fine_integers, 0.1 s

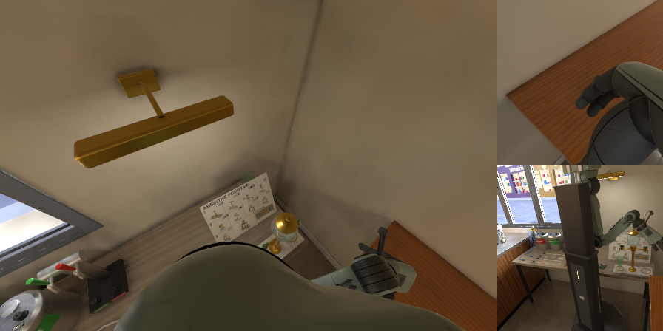R 87 -492 404, 45 -37 -81, -74 -67 -10, 88, tips 19 3 148, 31 109 150, 8 110 150, -13 48 80. Base. Head -18 50. Camera 103 -25 1042, 61 -20 -77, -31 -95 0
8717,-49205,40426,25875,-11969,8863,8775,1922,282,14841,3061,10949,14965,818,10984,14967,-1339,4833,7958,0,0,0,-3158,8725

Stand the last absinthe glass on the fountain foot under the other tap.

8712,-49172,40442,25867,-11972,8861,8821,1927,248,14839,3057,10966,14964,813,11023,14967,-1338,4831,7967,2552,111,928,-3167,8736
